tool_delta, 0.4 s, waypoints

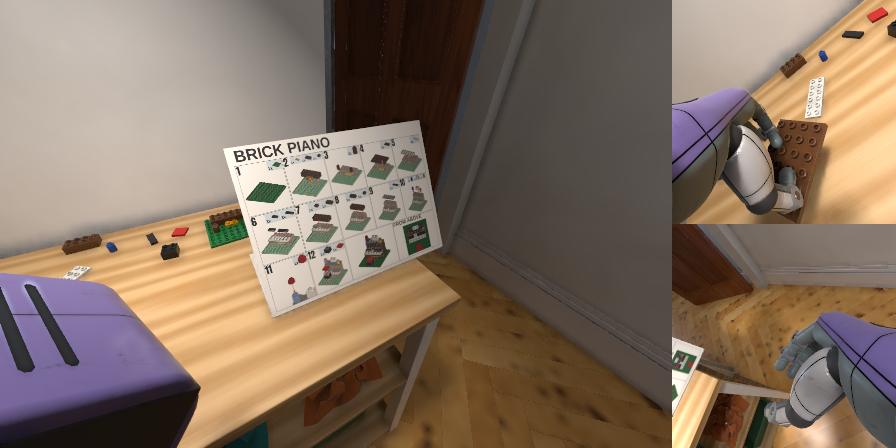R 475 128 42, -75 56 35, 64 48 59, 37, tips 15 21 124, 24 73 125, 6 72 125, -10 40 66. L -559 306 192, -1 100 -1, 42 0 -91, 15, tips 17 -25 107, 17 -67 108, 6 -44 64, -10 -41 57. Base. Head 35 35. Camera 399, 0 57 82, 100 0 0

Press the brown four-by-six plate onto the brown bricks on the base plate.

R500500500500500500501t500500500i500499500m500500500r500500500 L588450497500501517485t500495498i501507497m500500499r499499499 B500500500 E499500
